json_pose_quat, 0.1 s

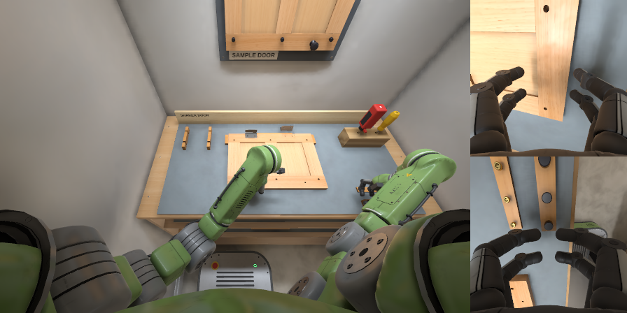R 337 -509 57, 0 0 -100, -100 3 0, 18, tips 18 -17 130, 18 17 130, -18 16 131, -18 -17 131. L 424 -81 66, 26 -1 -97, -97 0 -26, 69, tips 19 42 147, 18 -43 146, -18 -43 147, -18 42 146. Base. Head 0 56. Camera 103 -2 706, 56 0 -83, 0 -100 0
{"right": {"position": [0.337, -0.509, 0.057], "rotation": [0.002, -0.695, 0.719, 0.002], "gripper": 0.018, "thumb": [0.018, -0.017, 0.130], "index": [0.018, 0.017, 0.130], "middle": [-0.018, 0.016, 0.131], "ring": [-0.018, -0.017, 0.131]}, "left": {"position": [0.424, -0.081, 0.066], "rotation": [0.091, -0.699, 0.703, -0.096], "gripper": 0.069, "thumb": [0.019, 0.042, 0.147], "index": [0.018, -0.043, 0.146], "middle": [-0.018, -0.043, 0.147], "ring": [-0.018, 0.042, 0.146]}, "base": [0.000, 0.000, 0.000], "head": [-0.002, 0.978]}

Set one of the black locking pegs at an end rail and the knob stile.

{"right": {"position": [0.335, -0.511, 0.047], "rotation": [0.002, -0.704, 0.710, 0.002], "middle": [-0.018, 0.017, 0.130], "ring": [-0.018, -0.017, 0.130]}, "left": {"thumb": [0.019, 0.042, 0.146], "index": [0.018, -0.042, 0.146], "middle": [-0.018, -0.043, 0.146]}}
